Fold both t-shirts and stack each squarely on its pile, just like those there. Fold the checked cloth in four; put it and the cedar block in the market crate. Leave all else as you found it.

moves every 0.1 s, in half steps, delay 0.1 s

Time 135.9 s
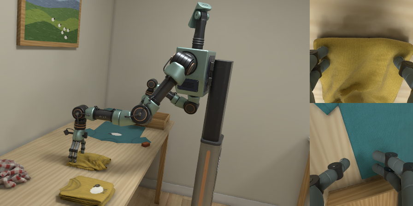C511 R494622764483598506407482532036t500473645i512525647m488525647e577593745 L415651611500600500518500598104t500561645i512440647m488440647e493583598

L490498500
L491498502500502500500
hold
Li500500501
hold
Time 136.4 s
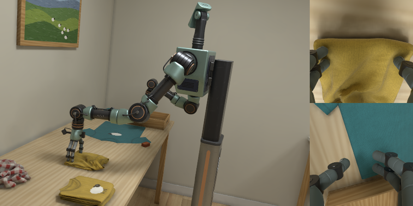C511 R494622764483598506407482532036t500473645i512525647m488525647e577593745 L413651611500600500520499598104t500561645i512440646m488440647e491582599

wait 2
R502502496500498500500 L502494499500502500500
R500504490500496503500 L502490499t500499501
R499508486498494504500 L502484499500504500500t500499500i500501500
R498510481498492504500 L502480499500504500500i500499500m500499500
R497512477497488505500 L502474499500504500500t500496500i500502500m500502500
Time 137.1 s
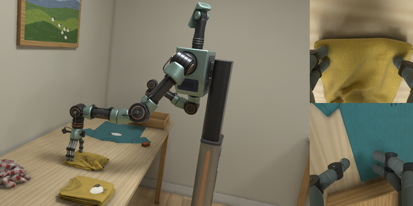C511 R493624762482598504406481529036t500473645i512525647m488525647e577594742 L413649611500600500522499598103t500560646i512440647m488440647e491582598

R497516474496486508500 L503470500500506500500t500492501i500506501m500506501
R494518471496482508500 L503466500500508500500t500487501i500510501m500510501
R495520468495482509500 L503464500502508499500t500501500i500500499m500500499
R493520467493480511500 L502464499502510499500t500501500i500501500m500501500
R495518468493478511500 L500468500500510500500t500507499i500498499m500498499
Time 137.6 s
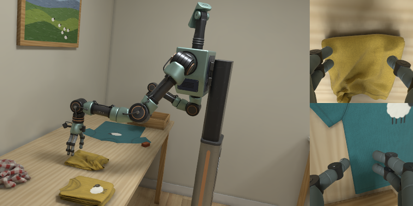C511 R492628755475597499404476517036t500473645i512525647m488525647e580595737 L413642611501600501527499596088t500551646i512447647m488446647e491581597

R495514468494478512500 L501476502500512503500t500503499
R496512473494478512500 L504482502500516503500t500500499
R498510476496480511500 L509488505501518504500t500499500i500501500m500501500
R498508478495482509500 L512490511501520507500t500499500i500501500m500501500
R498508478495484509500 L515492516501522507500t500495500i500503500m500503500
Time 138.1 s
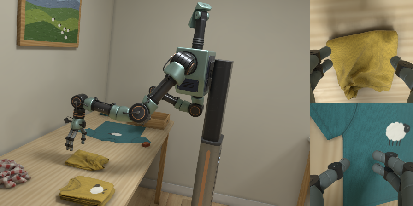C511 R490632748467594489406467501036t500473645i512525647m488525647e584595734 L413636612499600501539500592094t500556645i512445647m488445647e492582595

R498508481495486509500 L519492520500524510500t500497500i500503500m500503500
R499506483495488507500 L523492522502526512500t500496500i500504500m500503500
R497506484497490505500 L527492527500528513500t500490501i500508501m500508501
R499506483497492505500 L530492530501528514500t500501500i500501500m500501500
R500506484498494507500 L532494533501530514500t500495500i500506500m500506500
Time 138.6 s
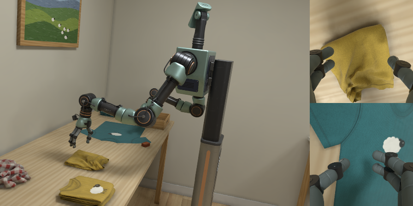C511 R488634743463591481408461491036t500473645i512525647m488525647e586595733 L418635617490599503558504581083t500550646i512450647m488449647e500586594

R499504486 L533494535503530516500t500502500i500500499m500501500
R499504486498498504500 L536494538503532516500t500498500i500504500m500503500
R497502487 L536496538503532516500t500491500i500509500m500509500
R500502487498500504500 L536496538501534517500t500500499i500501500m500501500
R499502486 L537496539502534519500t500496500i500504500m500504500
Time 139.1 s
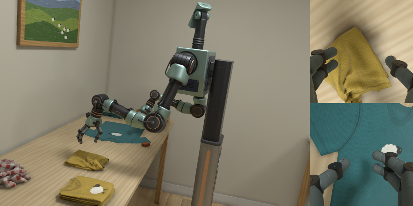C511 R488636739460589478410457488036t500473645i512525647m488525647e586595729 L426634626477597509577512563073t500546646i512456647m488455647e513591594

R500502487500500503500 L537496539504534517500t500501500i500499500m500499500
R499502486500500503500 L537498539504534517500
R499502486498502504500 L535498536501534517500i500501500m500500499
R497502484498502504500 L535500536501534517500t500496500i500503500m500503500
R499500486 L533498535503532516500t500497500i500502500m500503500
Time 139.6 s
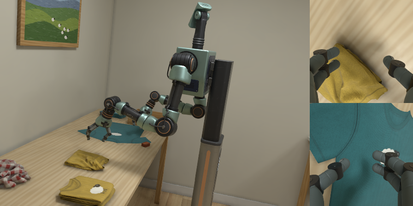C511 R487637735457588477412454490036t500473645i512525647m488525647e587595724 L436633638466592520590526534070t500544646i512458647m488457647e529595597

R499498483499500506500 L533500535504534517500t500496500i500503500m500503500
R498500481499500506500 L529500533503534516500t500491499i500507499m500507499
R498500481499500506500 L530500530501532514500t500498500i500502500m500502500
R498500481498500504500t500501500i500499500m500499500 L528498531501532514500t500493499i500506500m500506500
R498500481498498507500m500499500 L528502531501532514500t500501500i500500501m500501500
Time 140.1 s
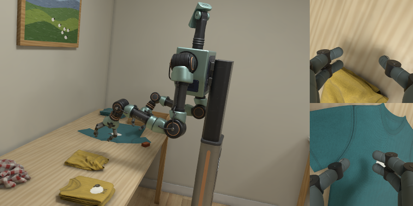C511 R486637730454586477414451490035t500473645i512525647m488525647e587595718 L443633646461586533592539508057t500537645i512463646m488463646e540595599

R498500481498498507500m500499500 L529502533500530516500t500499500
R499500483498498507500m500501500 L530500530501530514500i500501500m500501500
R498500481498498507500m500501500 L531502532501530514500i500501499m500500501
R498500481498496507500i500501500 L531504532500530513500t500496500i500504499m500503500
R496498480499496508500 L529504533500530513500t500497500i500503500m500503500
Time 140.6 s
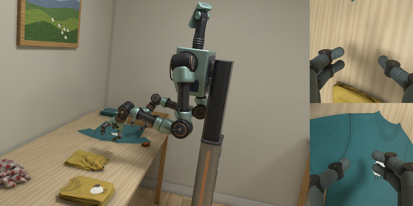C511 R484637725449582474417446490034t500474645i512525647m488525647e588594713 L451634655461581544585550483053t500535645i512466646m488465647e548595603

R498498481499496508500 L529504533500530513500t500496499i500503500m500504499
R498500481496496508500 L531504532500528513500t500490498i500508499m500508499
R498500481496496508500 L531504532500528513500t500499500i500501500m500501500
R498500481498496507500 L528504531499528511500t500494499i500505499m500505499
R496498483498498507500 L527506530500526510500t500502502i500501501m500501501
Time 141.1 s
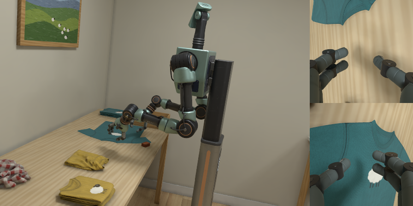C511 R483637721445579471421440488035t500474645i512526647m488526647e590594710 L457635663464577553573558465039t500528644i512472646m488471646e553594607

R497498484498498507500 L524504527500524510500t500498500i500502500m500502500
R499500486498498507500 L522504524499522508500t500501501i500501501m500501501
R497500487499496506500 L520504522499518508500t500496500i500502500m500502500
R498500488 L518504519501516507500t500500501i500501500
R498498488498498504500 L517504517501516507500t500497500i500502500m500502500
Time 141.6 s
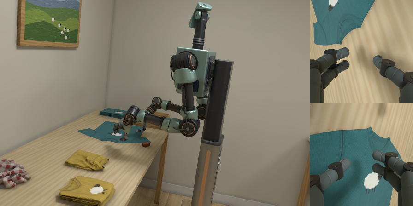C511 R482638717442575469425436487035t500474645i512526647m488526647e590593706 L463636670469575559559564450036t500527645i512473647m488473646e557593612

R500498490 L513502513501514504500t500501500i500501500m500501500
R499498493500500503500 L513502513501512504500t500499500
R501498494500498503500 L509500511500508503500t500501500
R502500496500498503500 L508500506500506503500
hold
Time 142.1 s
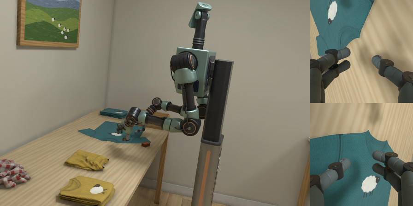C511 R481637715440573468426434486035t500474645i512526647m488526647e590593704 L466637674473573563550566444034t500526646i512475646m488475646e559593615

L503500500
hold
hold
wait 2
B500503500
B498511502
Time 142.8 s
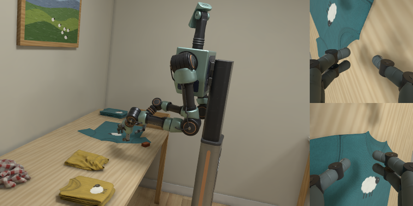C511 R481638715440573467427433486035t500474645i512526647m488526647e590593705 L467638674473573563549567444035t500526646i512475646m488475646e559593615

R500498497 B496523506
B495535510
B493547513
B491555515
B490562517
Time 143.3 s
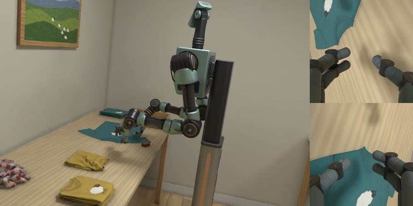C511 R477638696441573465427433484035t500474645i512526647m488526647e585593685 L463638655471573562550567445035t500526646i512475646m488475646e557593595

B490565519
B489567519
B489568519
B490563518
B491560517
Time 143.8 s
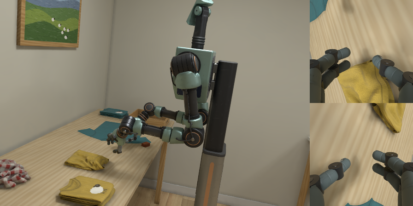C511 R469638655443573462428433479035t500474645i512526647m488526647e578593652 L459638613467573560554567449035t500526646i512475646m488475646e556593560

B492551515
B493543512
B495532509
B497520506
hold
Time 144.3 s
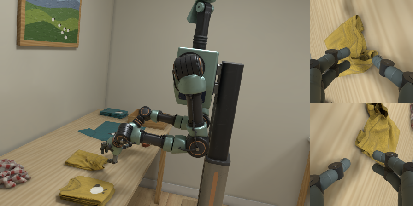C511 R465637627445573459430433476035t500474645i512526647m488526647e575593633 L457638585464573559556567451035t500526646i512475646m488475646e556593539

hold
hold
hold
hold
hold
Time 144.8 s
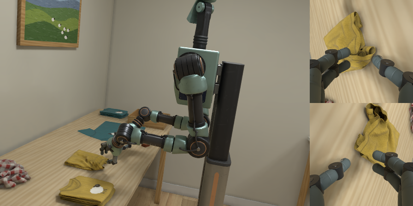C511 R465638628445573459430433476035t500474645i512526647m488526647e575593633 L457638585464573558556567451035t500526646i512475646m488475646e557593539

hold
hold
hold
B498500500
B489501500
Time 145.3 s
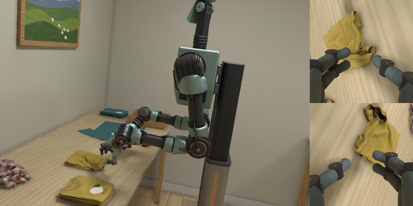C511 R465638627445573459430433476035t500474645i512526647m488526647e575593632 L457638585464573558556567451035t500526646i512475646m488475646e556593539

B474503499
B460505499
B452506499
B454506499
B465504499
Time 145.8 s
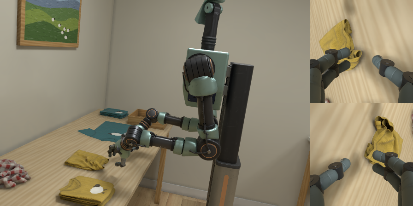C511 R479638623445573459429433476035t500474645i512526647m488526647e589592628 L470638581464573559556567451035t500526646i512475646m488475646e571593535

B484502499
hold
hold
hold
hold
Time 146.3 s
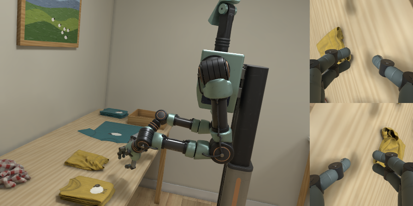C511 R487638620445573459429433476035t500474645i512526647m488526647e597593625 L479638578465573559556567451035t500526646i512475646m488475646e578593532

hold
hold
hold
hold
hold
